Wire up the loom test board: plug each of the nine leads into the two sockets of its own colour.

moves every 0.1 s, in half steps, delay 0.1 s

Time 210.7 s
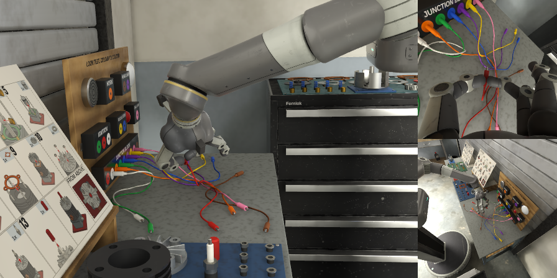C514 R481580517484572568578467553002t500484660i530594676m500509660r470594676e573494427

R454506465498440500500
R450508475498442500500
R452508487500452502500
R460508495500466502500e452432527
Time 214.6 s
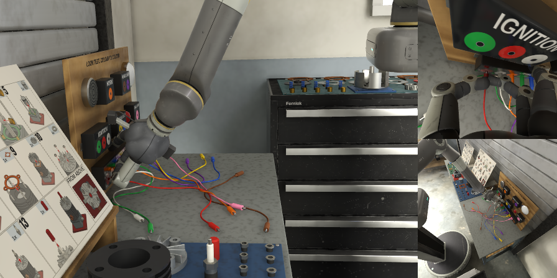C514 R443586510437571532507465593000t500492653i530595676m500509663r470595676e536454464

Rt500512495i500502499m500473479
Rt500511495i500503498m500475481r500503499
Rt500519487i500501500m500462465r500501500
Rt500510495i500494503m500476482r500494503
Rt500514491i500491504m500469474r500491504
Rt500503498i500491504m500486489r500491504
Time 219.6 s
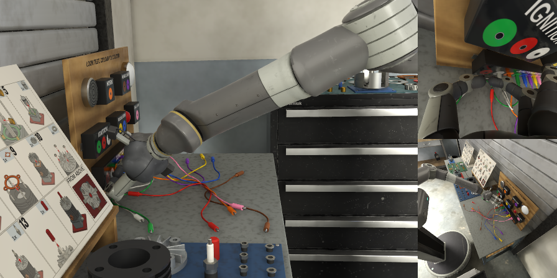C514 R442588511434555552523449583011t500482657i530620661m500516660r470620661e566506433

Rt500497500m500503500
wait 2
Rt500501501
hold
R502500500498500494500m500499500
R504500500496500482500t500501500
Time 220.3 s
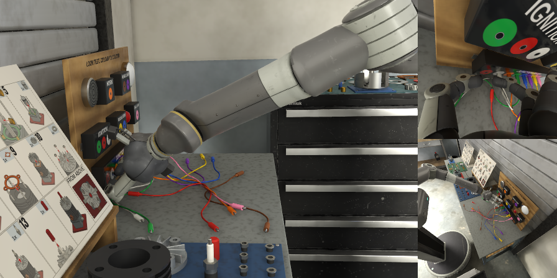C514 R442588511434555552523449583017t500479658i530625657m500519660r470625657e565504433

R504498502498500476500t500505500m500495500
R502498502498500478500
R500498500498500486500m500495500
R498498500t500504500m500495500
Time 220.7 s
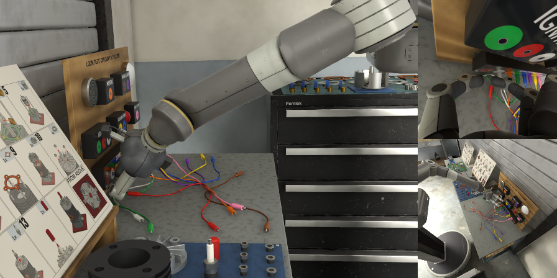C514 R443588511443565550515448584009t500483658i530625657m500515660r470625657e560498435

R500498500500500498500t500504500m500495500
Rm500495500
R500500500t500504499m500495500
Rt500504499
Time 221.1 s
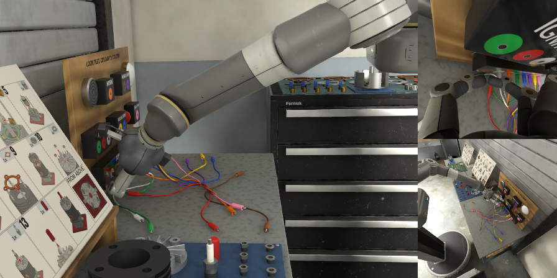C514 R443588511444566550514448584000t500486658i530625657m500510660r470625657e560498435

Rt500500499m500499500
Rt500499500m500501500
R504500500t500496500m500505500
Rt500494500m500508500
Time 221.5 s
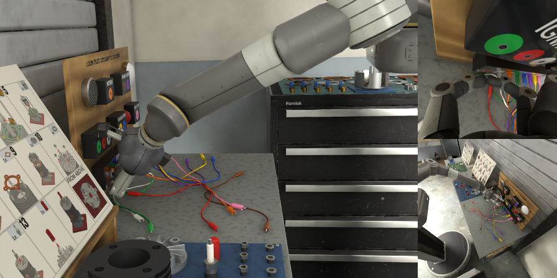C514 R443588511444566550514448584000t500486658i530625657m500510660r470625657e560498435

Rt500493500m500508500
R502500500m500506500
hold
R504496498
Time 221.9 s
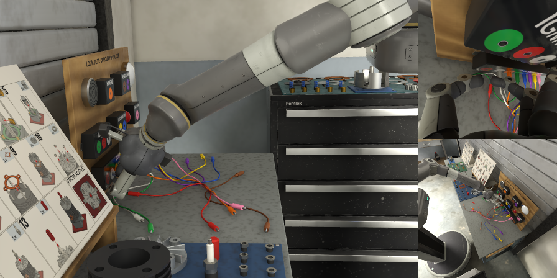C514 R444588511444566550514448584014t500480658i530625657m500517660r470625657e560497435

R508490496
R518480490
R528468486
R542458485t500497500m500503500
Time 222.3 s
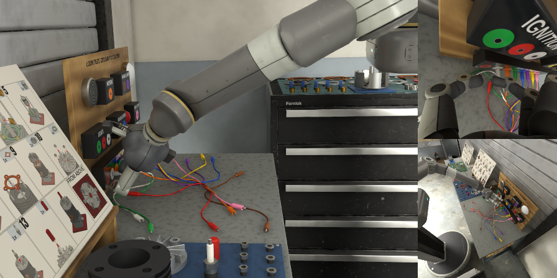C514 R447584509444566550514448584015t500480658i530625657m500518660r470625657e563492432

R560454489
R556462495502496498500t500498500
R534480500504490492500e498430502
R514492504508484488500e476426520
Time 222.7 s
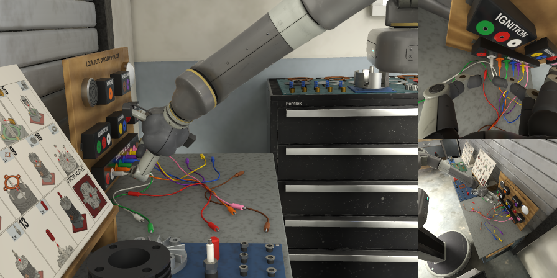C514 R458576506444567549509446584020t500478658i530625657m500521660r470625657e567476429

R512498508510484488500e451400547
R512494504508484490500e443392561
R508490500506482490500e455412557
R508492498508480488500e469438546
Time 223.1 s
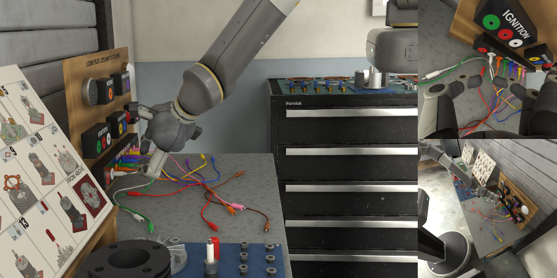C514 R460575507443568546493440580020t500478658i530625657m500521661r470625657e557455440

R514494500514468482500e467434558
R516492502522450474500e461422577
R518490506528436470500e463424586
R520492508532428470500e469436582
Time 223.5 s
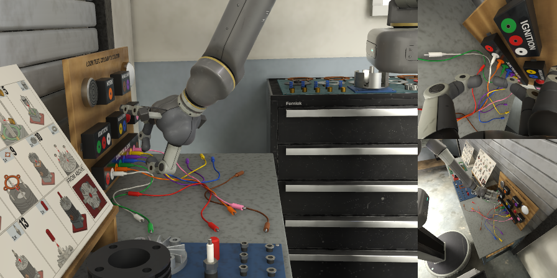C514 R463573507440571537456433560020t500478658i530625657m500521661r470625657e550440455

R520496508534424472500e473452572
R518500510536422476500
R514504514534424480500
R510508518528426482500
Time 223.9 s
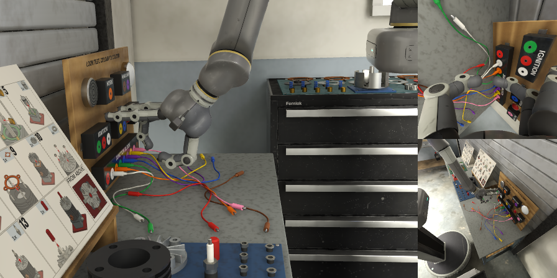C514 R467573509437575520424435503020t500478658i530625657m500521661r470625657e545432468

R506512520522424486500
R502514522518424492500
R502516522520422496500e463510570
R500516518528422502500e470526536
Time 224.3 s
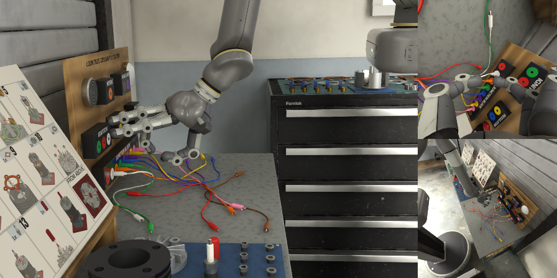C514 R468575512437577496435444449020t500478658i530625657m500521661r470625657e537431485

R498518518536422506500e474538506
R496518518542424511500
R494518516544428515500
R494516514542436515500
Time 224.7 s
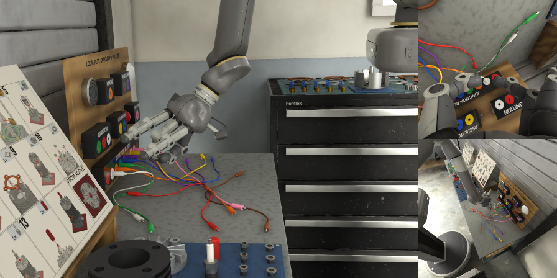C514 R467579515438576483482465408020t500478658i530625657m500521661r470625657e532441483

R494514512536448514500
R494512512526460512500
R494512510518470508500e492536488
R496510508510482504500
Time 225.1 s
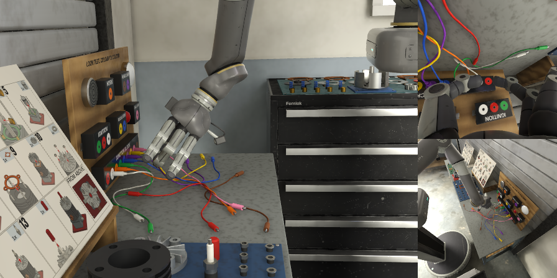C514 R466582517438575478517485402020t500478658i530625657m500521661r470625657e530450479

R498508506504494502500
R498504504502500502500
hold
R502500500500500500500
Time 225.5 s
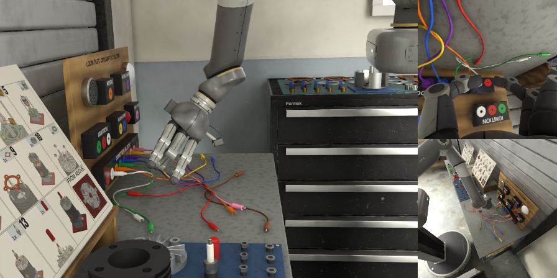C514 R465583518438575478520488403020t500478658i530625657m500521661r470625657e529452478

hold
R502502500
R502510500
R508522502
R512538504
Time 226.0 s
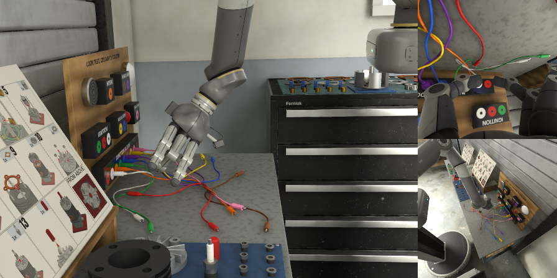C514 R466586518438575478520488403020t500478658i530625657m500521661r470625657e529454479

R514546504
R514546504
R512540502
R506534502
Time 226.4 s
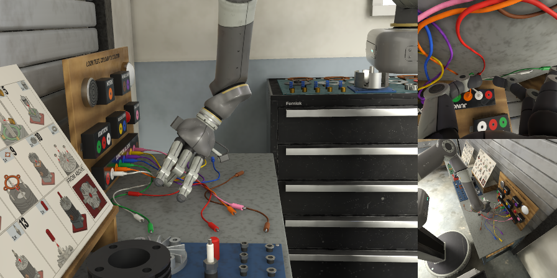C514 R469596519438575478520488403020t500478658i530625657m500521661r470625657e526462481

R504526500e494528502
R502516500e498518496
R500508500t500506500m500494500
hold
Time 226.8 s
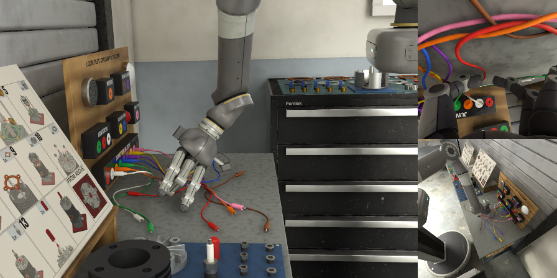C514 R469600519438575478520488403019t500478658i530625657m500520661r470625657e525466481

R500502500
Rt500504500m500494500
Rt500503500m500494500
Rt500503500m500494500
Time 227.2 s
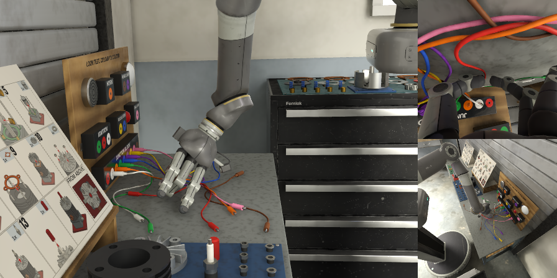C514 R469600519438575478520488403005t500484658i530625657m500513661r470625657e525466481

Rt500504500m500494500
R500504500t500504500
R500506500t500504499m500497499
Rt500502499
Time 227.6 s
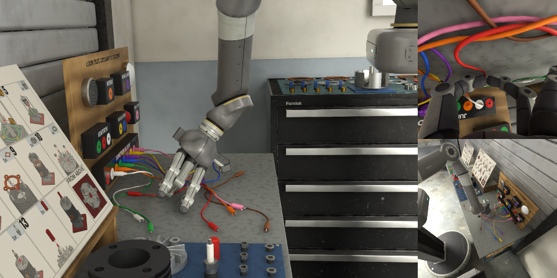C514 R469601519438575478520488403000t500487658i530625657m500508661r470625657e525467481

Rt500504497i500498501m500490494r500498502
R500502500t500512492i500495504m500479486r500493506
Rt500519486i500493506m500469475
Rt500521484i500492506m500467471r500492506
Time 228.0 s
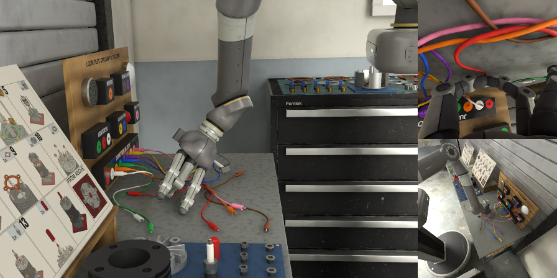C514 R469601519438575478520488403000t500489657i530622659m500506659r470620661e525467481

Rt500521485r500492506
R500496500i500492506m500467472r500492506
R500492502i500492506r500492505
R500488502i500492506r500492505
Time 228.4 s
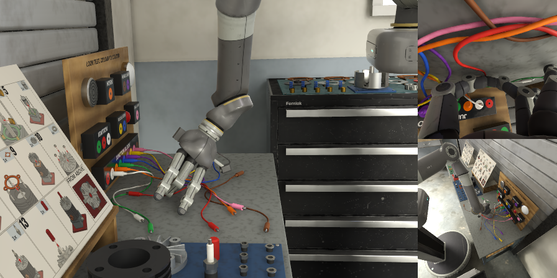C514 R470600519438575478520487403000t500489656i530616664m500505659r470611668e525466481

R500484500i500492505r500492505
R500484498t500518487i500492505m500472477r500492505
R500488500t500514490i500492505m500477482r500492505
R500492500t500511492i500492505m500482486r500491504
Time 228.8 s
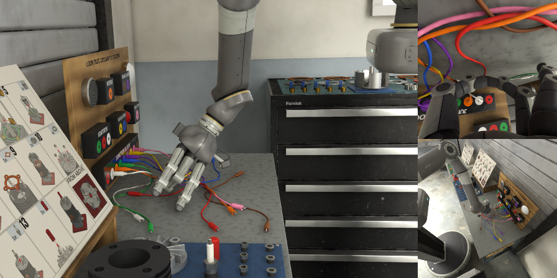C514 R470597519438575478520488403000t500489656i530606670m500505659r470601674e525463481

R500494500t500507495i500492505m500487491r500491504
R500496500t500503497i500491504m500493494r500491504
Rt500499499i500491504m500498498r500491504
Rt500496500i500491504m500503500r500494502
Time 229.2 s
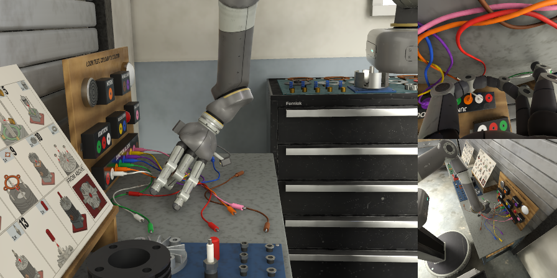C514 R470596519438575478520488403000t500488656i530596676m500506658r470591678e526462481

Ri500499500r500504497
Ri500508496r500513494
R502500500498498500500t500507496i500514493m500489493r500518491
R502500500498496500500t500516490m500476482r500513494
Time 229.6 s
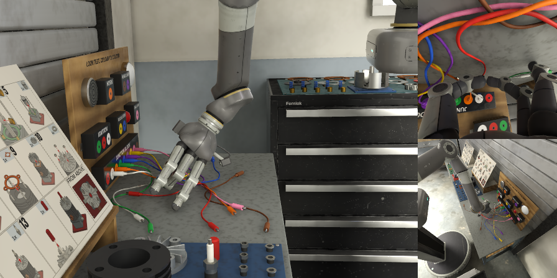C514 R470596519438575477520487403000t500485656i530600674m500507658r470599674e525462481

R504500500498494500500t500498502i500525483m500504503r500526483
R508500500496492500500t500499503m500505504
R510502498494488498500t500498503m500506504
R512502500494486498500t500500501
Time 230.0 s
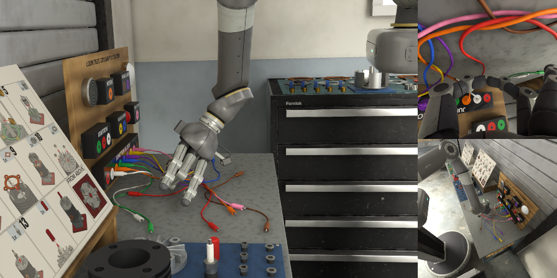C514 R471596518440575471526485405000t500486658i530623659m500509660r470623659e524463485

R514502500494484498500t500502500m500501500
R516502498492480496500t500503500m500499500
R518504498492476496500t500502498i500500501m500496497r500499500
R522504498494472498500t500510493i500495505m500482488r500494505e490518528
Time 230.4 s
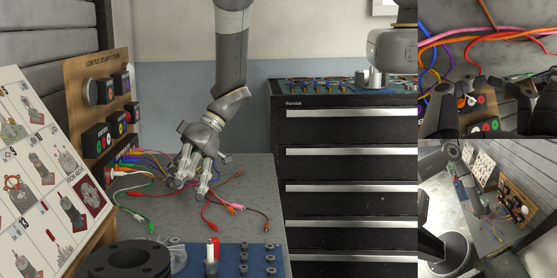C514 R475597518447574459540479411000t500488657i530625657m500509660r470624657e522464491

R528504496496468498500t500517487i500493506m500471477r500493506e492520520
R530504494498466498500t500518486i500491507m500471476r500492506e494518516
R530504492500464500500t500514490i500492506m500478482r500492506e494522516
R524504490500464500500t500510493i500492506m500483487r500492506e496518508
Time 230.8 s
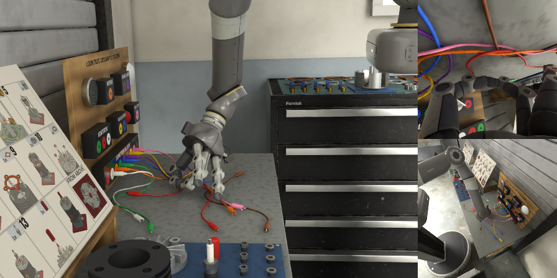C514 R482598516460574446561478424000t500490655i530616664m500506657r470615664e521468495

R520502486500468500500t500506496i500492505m500488492r500492505e498514500
R516502480500470500500t500502498i500492505m500493495r500492505
R510502476500468500500t500498500i500492505m500499499r500492505
R504502472498466500500t500495501i500492505m500505501r500492505
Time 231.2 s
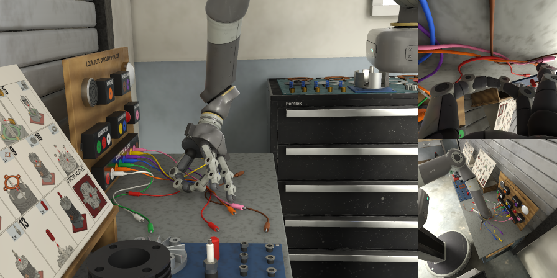C514 R485598512474574438578478442000t500488655i530606671m500506657r470606670e520471494

R502500470500466498500t500495501i500492505m500506502r500492505
R500500468500466498500t500496501i500497501r500495503
R500500468500466500500t500506497i500503498m500491495r500503498
R500500474500470502500t500516491m500476483r500506497
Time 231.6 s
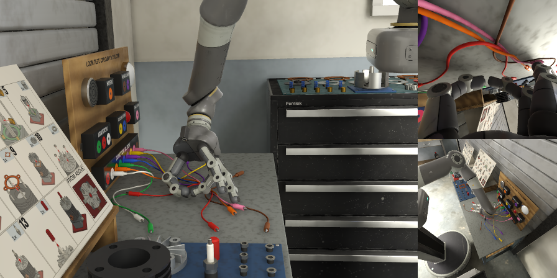C514 R486598505492574433591477464003t500484656i530601673m500510658r470600674e521474492

R500500476500474502500t500522486i500501499m500469475r500502499e502514486
R500500478500478500500t500517489i500494503m500476481r500494503e502516486
R500500482500482500500t500512492i500491504m500480486r500491504
R498500486500484500500t500508495i500491504m500485490r500491504
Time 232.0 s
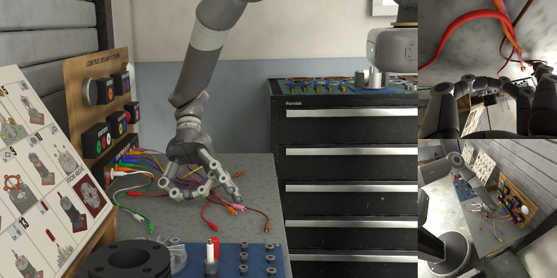C514 R486598500504574432596477481000t500489654i530600674m500506655r470598675e521477489

R498500488500486500500t500504497i500491504m500490494r500491504
R500500492500490500500t500501499i500491504m500496497r500491504
R500500494t500497500i500491504m500502500r500491503
R500500496500498500500t500494502i500491504m500507503r500491503
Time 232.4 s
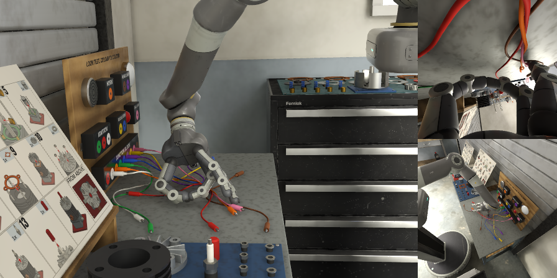C514 R486598498509574433597477488000t500487654i530592678m500506655r470588679e521478488

Rt500498501i500501500m500502501r500503498
Rt500501501i500505498m500499501r500510496
Rt500498501i500514493m500503501r500521491
Rt500493502i500524487m500510503r500525487
